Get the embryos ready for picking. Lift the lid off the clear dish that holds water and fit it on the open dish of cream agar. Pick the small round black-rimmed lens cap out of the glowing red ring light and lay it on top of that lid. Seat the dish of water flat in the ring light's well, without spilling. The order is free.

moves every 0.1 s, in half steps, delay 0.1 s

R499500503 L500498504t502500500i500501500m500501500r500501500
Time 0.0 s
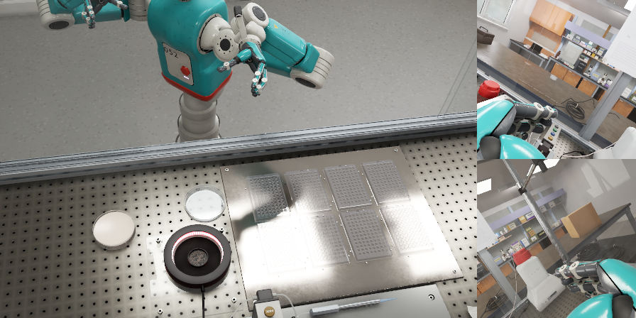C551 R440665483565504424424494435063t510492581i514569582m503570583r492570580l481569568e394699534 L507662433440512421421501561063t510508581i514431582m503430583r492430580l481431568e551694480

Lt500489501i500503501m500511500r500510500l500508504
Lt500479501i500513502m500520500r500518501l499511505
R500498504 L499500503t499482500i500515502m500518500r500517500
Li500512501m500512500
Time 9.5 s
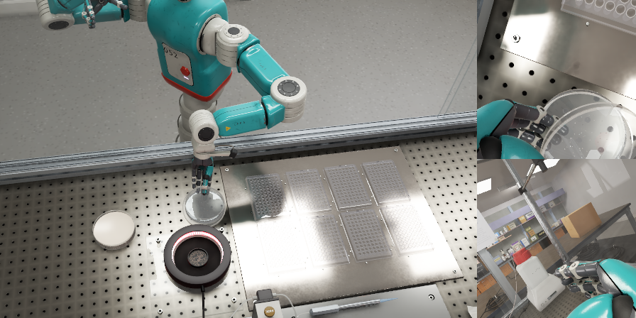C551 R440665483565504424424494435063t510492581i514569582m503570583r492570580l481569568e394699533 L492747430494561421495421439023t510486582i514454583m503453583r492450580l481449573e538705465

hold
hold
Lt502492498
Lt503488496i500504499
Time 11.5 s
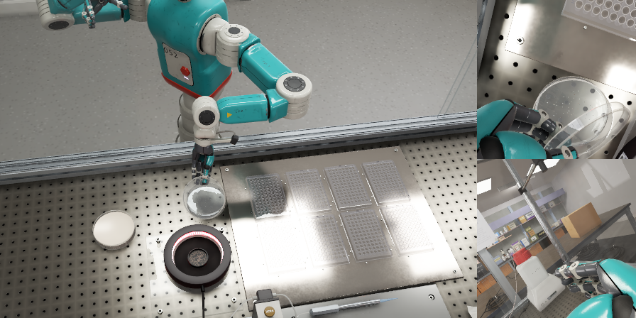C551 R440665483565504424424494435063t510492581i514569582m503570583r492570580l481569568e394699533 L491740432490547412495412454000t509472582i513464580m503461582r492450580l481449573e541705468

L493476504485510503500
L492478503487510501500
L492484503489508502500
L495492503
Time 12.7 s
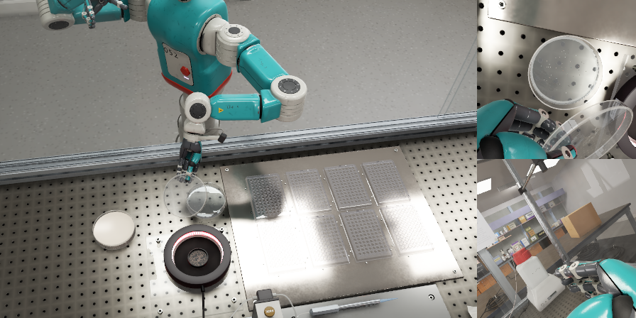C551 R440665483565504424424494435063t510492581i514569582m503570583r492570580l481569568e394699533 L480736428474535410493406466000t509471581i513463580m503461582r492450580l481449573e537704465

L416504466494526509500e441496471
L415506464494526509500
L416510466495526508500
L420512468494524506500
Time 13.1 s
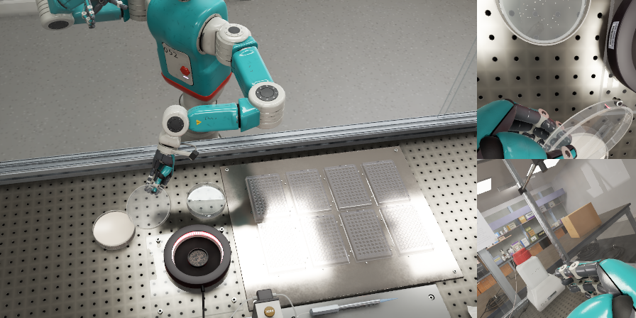C551 R440665483565504424424494435063t510492581i514569582m503570583r492570580l481569568e394699533 L460737420454529416493405471000t510471581i514463580m503462582r492450580l481449573e522705458

L427512471493522507500
L443512478494518506500
L460508486496514505500
L480502494
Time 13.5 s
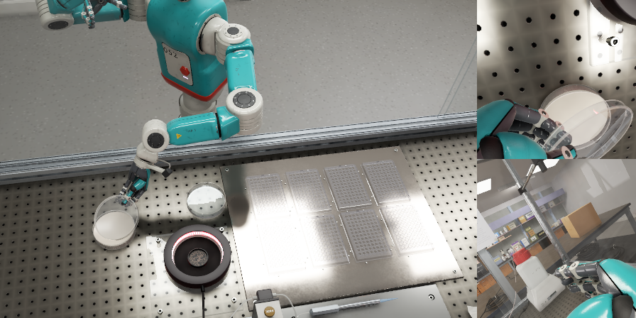C551 R439665483565504424424494435063t510492581i514569582m503570583r492570580l481569568e394699533 L447740414442524422493403475000t510471581i514463580m503462582r492450580l481449573e512707456

hold
hold
hold
hold
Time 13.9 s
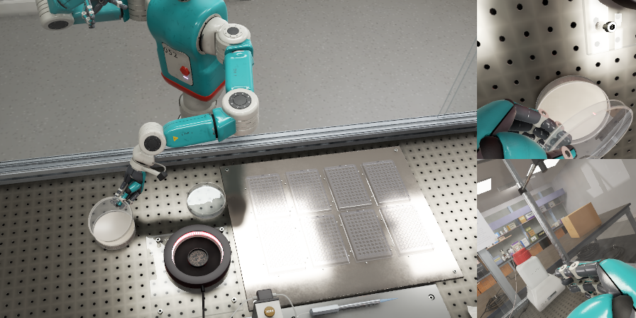C551 R440665483565504424424494435063t510492581i514569582m503570583r492570580l481569568e394699533 L446740414441524422493403476000t510471581i514463580m503462582r492450580l481449573e511707456

hold
hold
hold
L500514500
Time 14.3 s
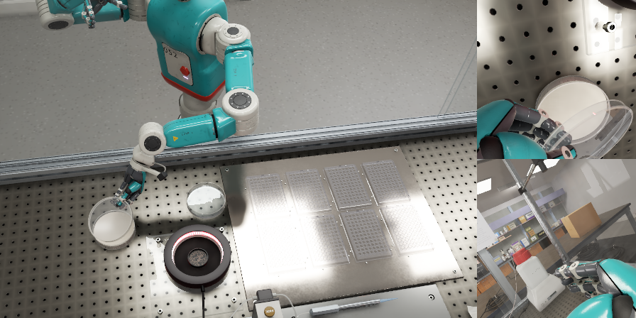C551 R440665483565504424424494435063t510492581i514569582m503570583r492570580l481569568e394699533 L446740414441524422493403476000t510471581i514463580m503462582r492450580l481449573e511707456

L500528500501502502500
L499532503499502503500
L500526504
L502514506
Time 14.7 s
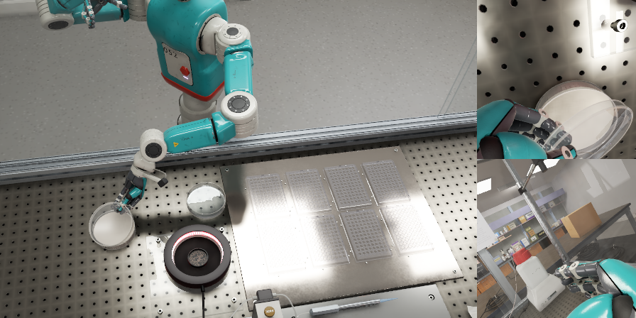C551 R440665483565504424424494435063t510492581i514569582m503570583r492570580l481569568e394699533 L445746414441523423494403476000t510471581i514463580m503462582r492450580l481449573e511710456

L500504504
hold
hold
Lt501507501i500495499m500495500
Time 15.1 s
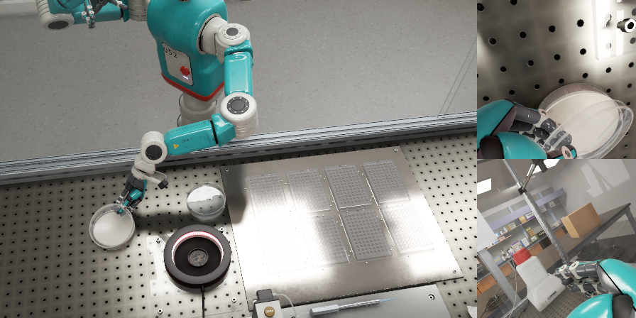C551 R440665483565504424424494435063t510492581i514569582m503570583r492570580l481569568e394699533 L445747414440523423494403476000t510471581i514463580m503462582r492450580l481449573e511710456

L502498503t502518501i499491499m501488499
Lt504522500i499491499m500489499
Lt500516499i500492501m500495500
Lt499504499i501498502m499501501
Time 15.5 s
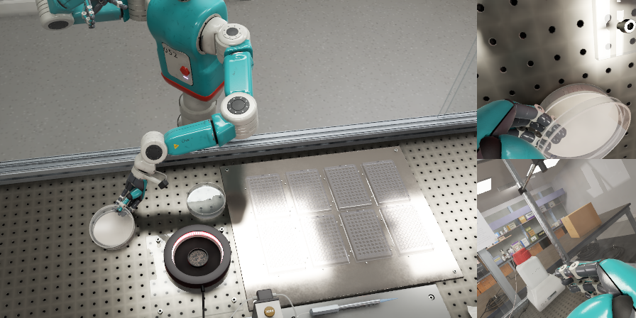C551 R440665483565504424424494435063t510492581i514569582m503570583r492570580l481569568e394699533 L445747414440523423494403476025t512489582i513454579m504453581r492450580l481449573e511710456

Lt498497500i501501502m498503502
Lm498505502
Lt499497501i500502501m500502501
Lm501500499
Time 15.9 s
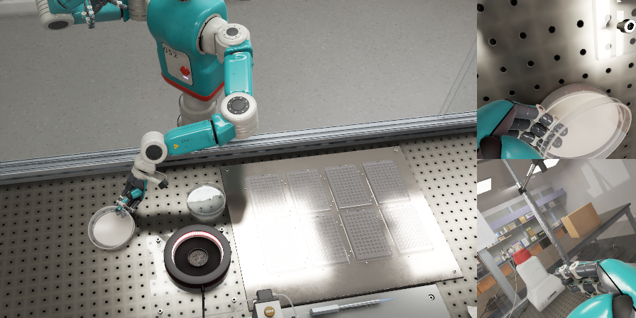C551 R439665483565504424424494435063t510492581i514569582m503570583r492570580l481569568e394699533 L445747414440523423494403476024t510489582i514454582m502456584r492450580l481449573e511710456

Lm501499499
Lt500499500
hold
hold
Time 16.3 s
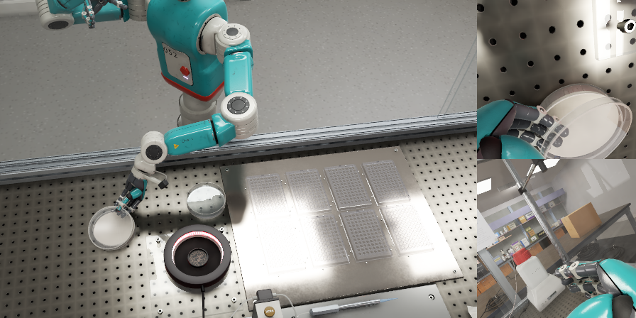C551 R440665483565504424424494435063t510492581i514569582m503570583r492570580l481569568e394699533 L445747414440523423494403476022t510487582i514455582m503455583r492450580l481449573e511710456

L500498504501500497500
L500498504503500493500
L499498503505500492500
L501498502506498491500
